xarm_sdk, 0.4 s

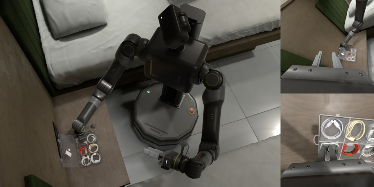R 541 -390 29, 10 -4 -99, 62 79 3, 12. L 574 95 632, 2 -97 -25, -54 20 -82, 33. Camera 894 205 1843, -41 -20 -89, -45 89 1
right.set_servo_cartesian([541.0, -390.1, 28.6, 178.3, 6.2, 141.8])
right.set_gripper_position(95)
left.set_servo_cartesian([574.5, 95.0, 632.3, -106.7, -31.3, -170.1])
left.set_gripper_position(251)

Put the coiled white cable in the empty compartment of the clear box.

right.set_servo_cartesian([538.7, -389.1, 48.2, 178.0, 6.3, 142.0])
left.set_servo_cartesian([574.4, 95.1, 632.3, -106.7, -31.3, -170.1])
